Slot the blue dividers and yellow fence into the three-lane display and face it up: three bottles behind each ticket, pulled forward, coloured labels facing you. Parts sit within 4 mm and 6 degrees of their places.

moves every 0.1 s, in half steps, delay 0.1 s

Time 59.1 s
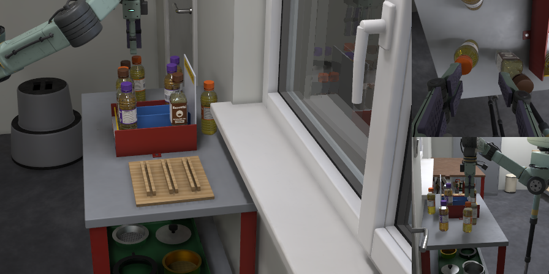C526 R447656735499600499505499400050e422614648

R503514524
hold
hold
hold
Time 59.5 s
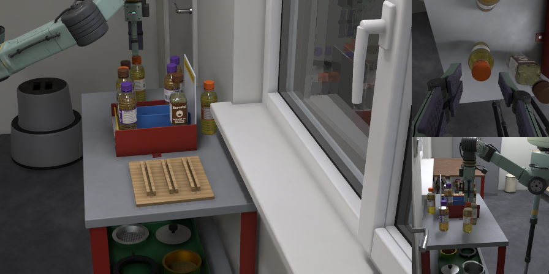C526 R447658739500600500505500400050e425615654

hold
hold
R500508500
R500520500
R500530500
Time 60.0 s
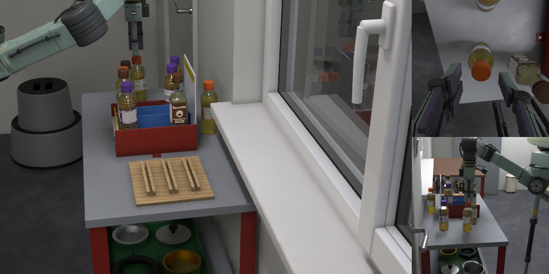C526 R447659739500600500505500400050e425615653

R500534500500500500489e502508494
R500530500
R500518500500500500470
R498510499
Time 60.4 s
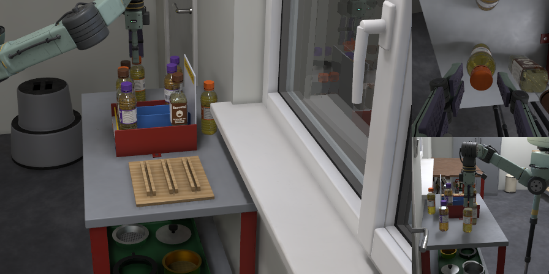C526 R447665739500600500505500400043e426617652

hold
hold
hold
hold
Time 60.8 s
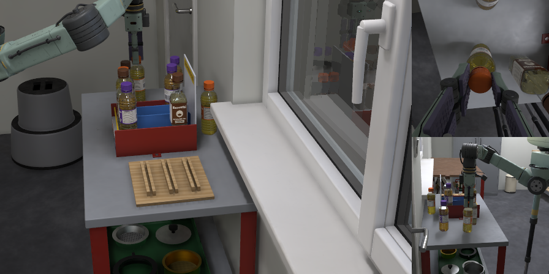C526 R447666739500600500505500400028e426618652

R500500500
R502492501
R502478499
R507456490500498500500
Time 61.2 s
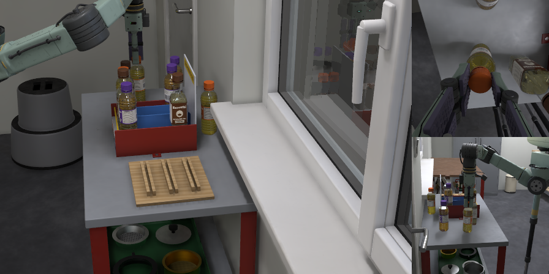C526 R447666739500600500505500400028e426618652

R516436473500494500500
R534424448500490500500e480478477
R547420424500488500500e475480465
R548426400500484500500e472488452
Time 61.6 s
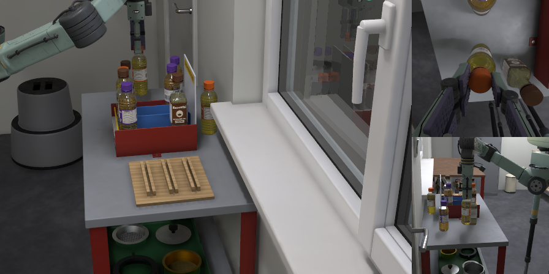C526 R451655734500600500509500400028e423615650

R542438387498478499500e471498443
R525460380498476499500e468508432
R510476376498476499500e462516424
R497492382498480499500e458520423
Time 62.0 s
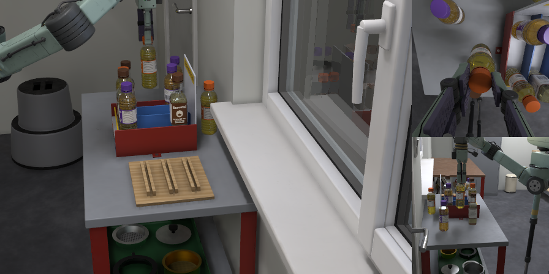C526 R459642712500600500523500403028e417614638

R493498396498484499500e459518434
R493500423498488499500e458502450
R495500453499492502500e463484470
R498500479e477482487
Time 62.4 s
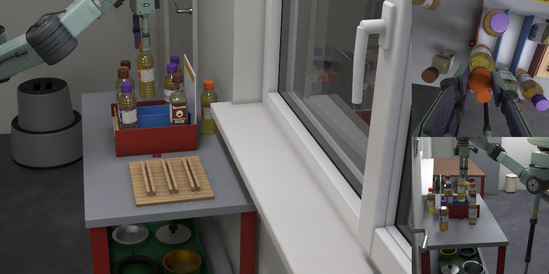C526 R458641690501600500535500406028e409617624

hold
hold
hold
R499512502
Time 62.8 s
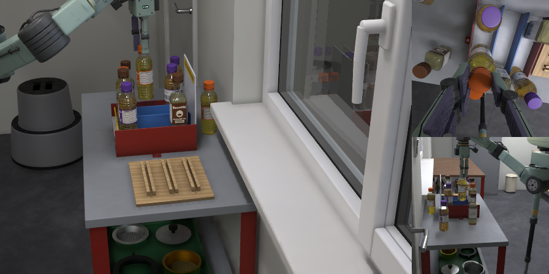C526 R458641687500600500536500407028e406615623

R498526499
R496546499
R494556498
R494554500e497526482
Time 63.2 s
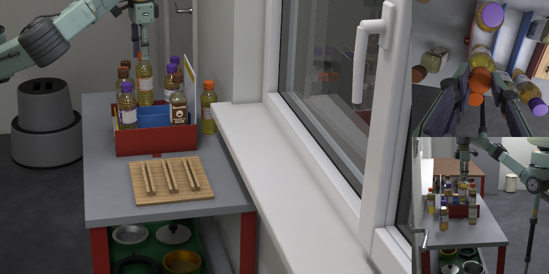C526 R457648687500600500536500407028e406618621

R494540500e494516486
R496526499
R498516499
R500506500
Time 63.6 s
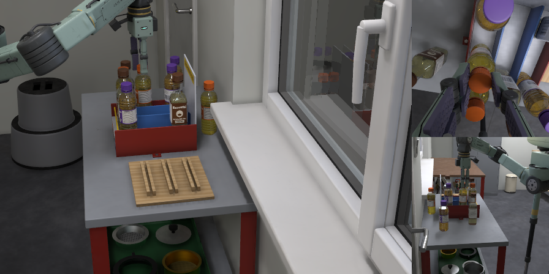C526 R456656687500600500536500407028e405622618

R500504500500498500511
hold
R500502500500500500500
hold
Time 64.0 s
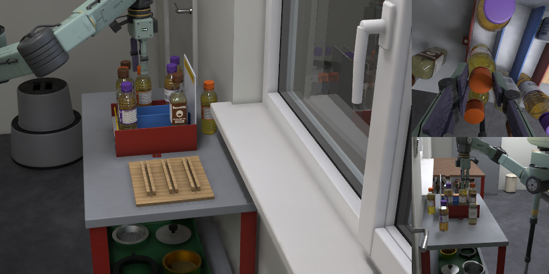C526 R457656687500600500537500407034e406623618

hold
hold
R500482500
R500464500
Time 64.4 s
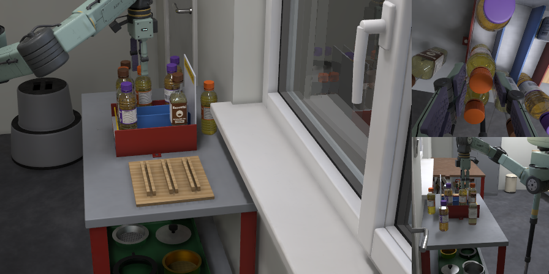C526 R456656687500600500536500407039e405623618

R508458502
R520466504500502500511
R542482506500504500500e519484528
R563494512e529490538
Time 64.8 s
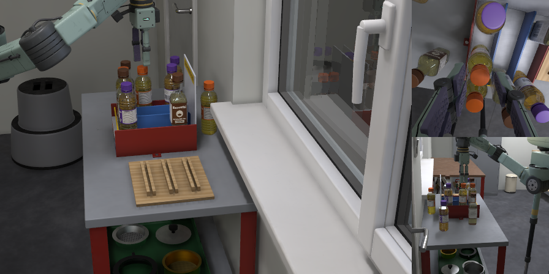C526 R459649688500600500536500407040e407620621

R575500514e537496544
R575500514499502498500e539500545
R559500511e529500536
R540502507e518500524
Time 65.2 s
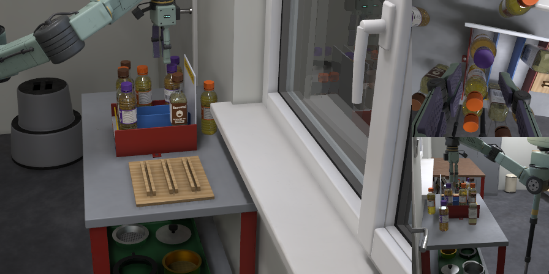C526 R474648690500600500534500406050e413618629

R518502501
hold
R500500500
hold
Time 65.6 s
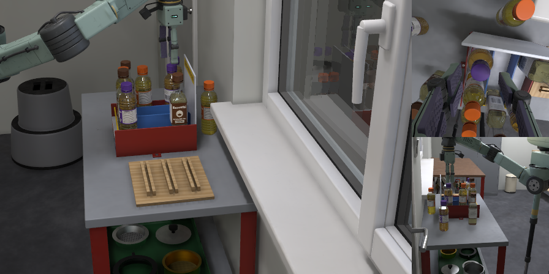C526 R477648691500600500534500406050e416618633

hold
R500508500
R500518500
R500532500
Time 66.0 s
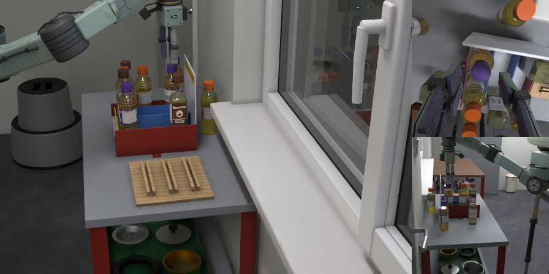C526 R477649691500600500534499406050e416619632

R500536500502500501489
R500528500
R501518498500500500469
R500508500
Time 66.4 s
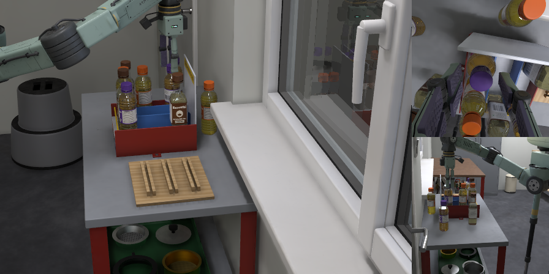C526 R477656691500600500534500406050e416622630

hold
hold
hold
hold
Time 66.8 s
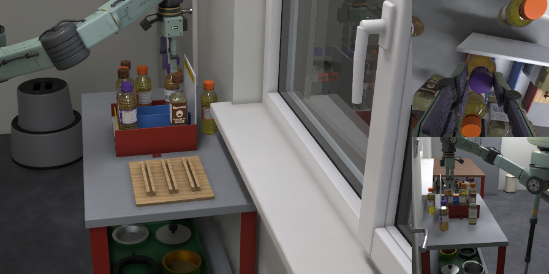C526 R477656691500600500534500406029e416623630

hold
hold
R500496500
R500482500
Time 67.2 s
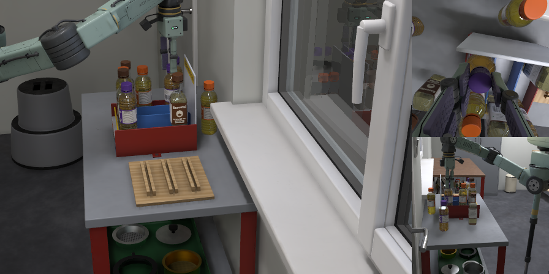C526 R477656691500600500534500406028e416623630

R500460500e497476512
R500436500500488500500e496466520
R500420500500472500500e499466525
R499438498500444500500e503482518
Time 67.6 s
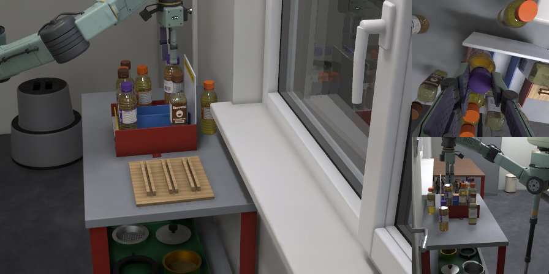C526 R477647691500600500539500408028e416619632

R497470491498420499500e505500506
R492492477498402499500e496512486
R485496464500396500500e479502471
R478498448500394500500e469500457
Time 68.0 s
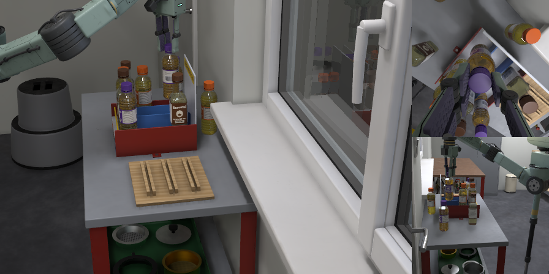C526 R476641688500600500584500445028e416618634

R471498437500394500500e458496450
R467500428499392502500e449494447
R464498423499390502500e447496447
R466498423499392502500e444496450
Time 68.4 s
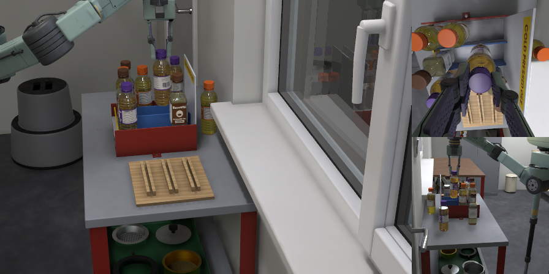C526 R470641675500600500598500518028e408617624

R470498426500394500500e448500456
R477498435500398500500e456496466
R484498447500404500500e470504474
R490500464498426501500e477498485
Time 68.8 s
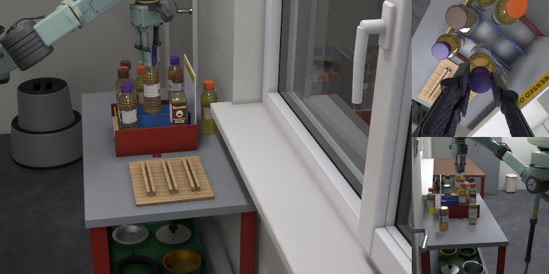C526 R465641660500600500560499580028e397617614

R494500477499452502500e481488494
R497498489500478500500e486486498
hold
hold
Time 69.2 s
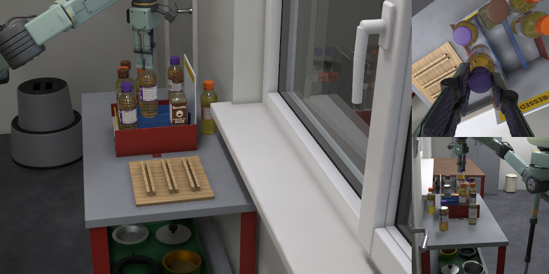C526 R463641656500600500534500594028e393616612

hold
R499512502
R500526500
R498546499
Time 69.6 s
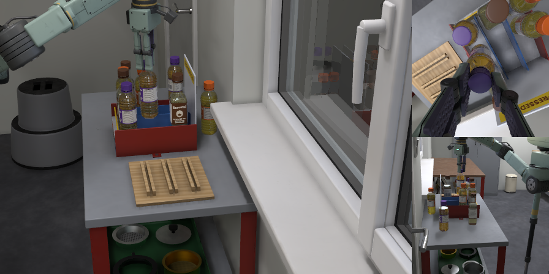C526 R463643656500600500534500594028e393616612

R494556498e492524483
R492554500e489522482
R494540498e491518487
R496526499
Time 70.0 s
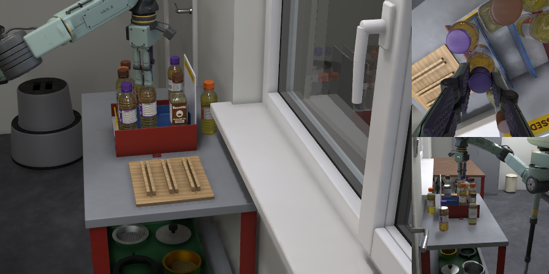C526 R462653656500600500534500594028e392621608

R498516499
hold
R500504500500500500511
hold
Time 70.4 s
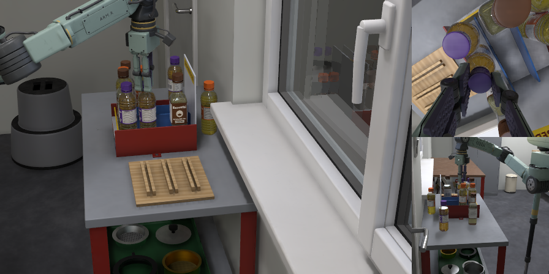C526 R462656656500600500534500594028e391624607

hold
hold
hold
hold
R500480500500514500500
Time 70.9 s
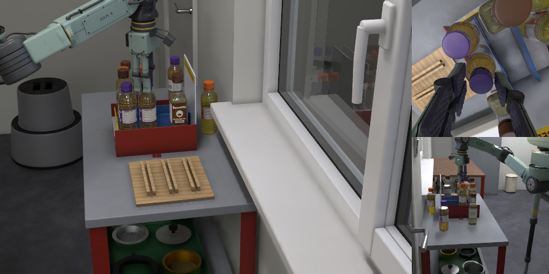C526 R462657656500600500534500594039e391624607

R504460501500532500500
R520442504500560500500
R541438508500582500500e532462539
R571456513500596500500
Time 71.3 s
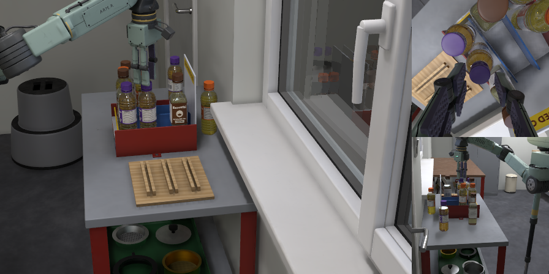C526 R464650656500600500554500584039e392619610

R591482516500594500500
R581498515498574499500
R557500511498550499500
R526500504499524498500
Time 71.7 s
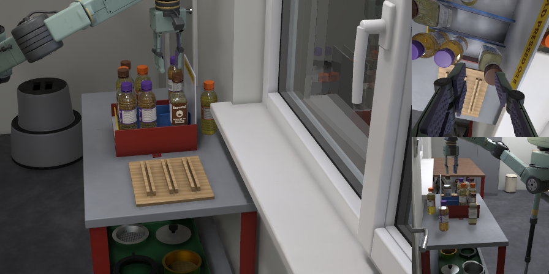C526 R479644659499600500593500536039e404614621

hold
hold
R500500500500500500500
hold
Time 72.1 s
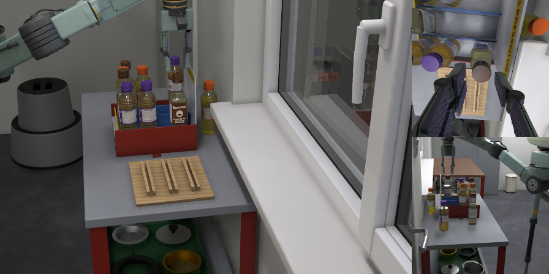C526 R482644659500600500597500526039e406614623

hold
R500514500e497500497
R500528500e496506493
R500542500e496516486
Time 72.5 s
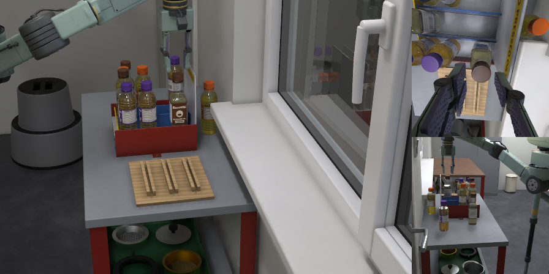C526 R483644660500600500597500526039e406614623

R500548500e498522485
R500540500
R500528500500500500480
hold
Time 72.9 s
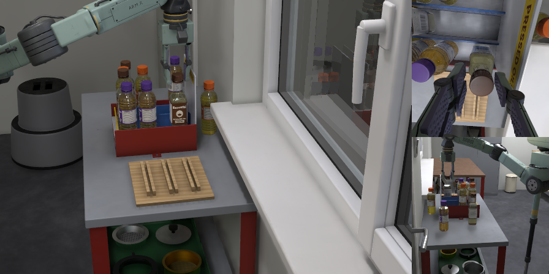C526 R483653660500600500597500526039e405618621

hold
R500500500
hold
hold
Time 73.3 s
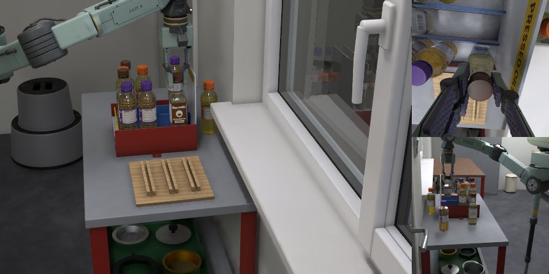C526 R483655660500600500597500526028e405619620

hold
hold
R500496500
R500482500
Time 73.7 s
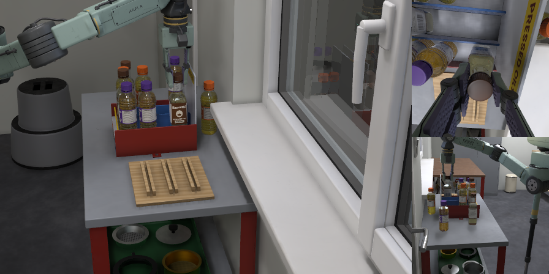C526 R483655660500600500597500526028e405619620

R500460500
R500434500500502500500e502468521
R500420500500508500500e500458527
R499438504500530500500e499464525
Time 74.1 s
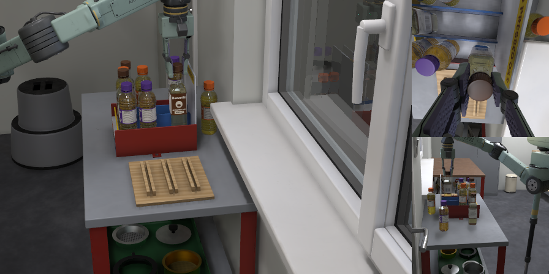C526 R483645659500600500597500525028e406616622

R494470507500554500500e497482512
R484490520500580500500e496498499
R468496537500600500500e497508491
R450500550500604500500e491508483
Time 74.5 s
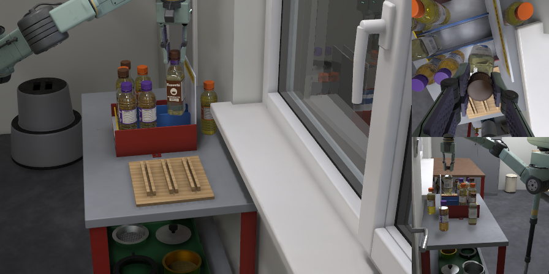C526 R480639662500600500598500481028e405611625

R435500552499604502500e485508479
R424498540501604502500e479510473
R421498521501602502500e475520465
R434498506502584501500e472516467
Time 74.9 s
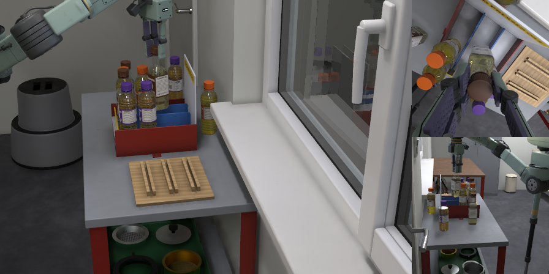C526 R467639671501600500560499420028e402613621

R454498499501556502500e483512478
R475500499501530502500e493508490
R492500500499512502500e502506499
Re502502501
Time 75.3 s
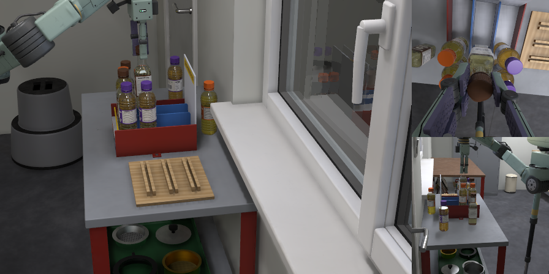C526 R458639672500600500528500404028e398616616

hold
hold
hold
R500512500
R498526499
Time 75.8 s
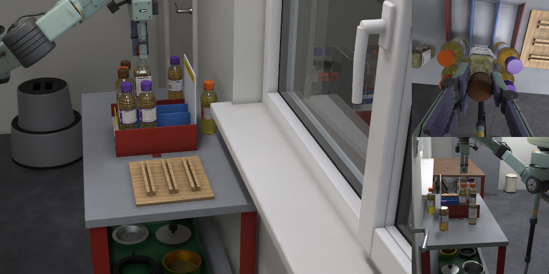C526 R459639671500600500527500404028e398616616

R496544499
R496556499e493526481
R494554498502502501500e491526481
R494542498e492520485
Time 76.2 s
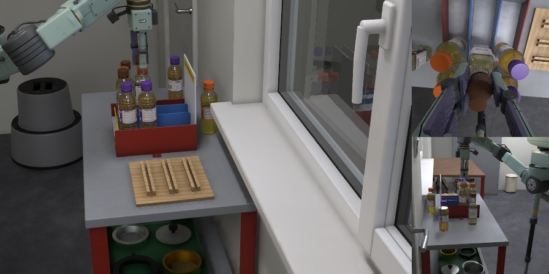C526 R458648671500600499527500404028e398620613

R496524499
R498514501
R498508501
R498504499498500499511
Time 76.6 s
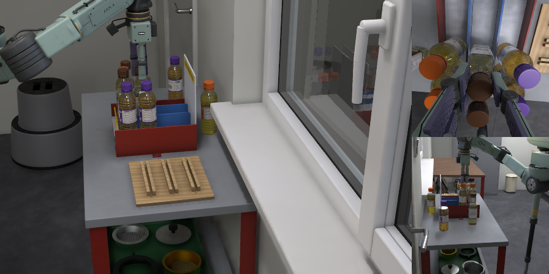C526 R457654671500600500527500404028e397623611

hold
R500502500500500500500
hold
hold
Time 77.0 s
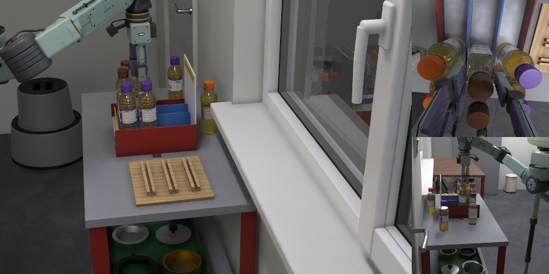C526 R457655671500600500527500404039e397624611

hold
R500490500
R500478500
R500460500
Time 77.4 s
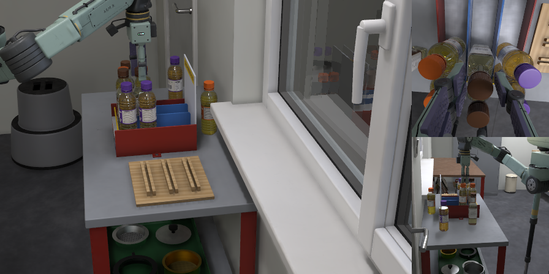C526 R457654671500600500527500404039e397623611

R501452502500500500511
R503456511
R507472525e512474522
R516486553500502500500
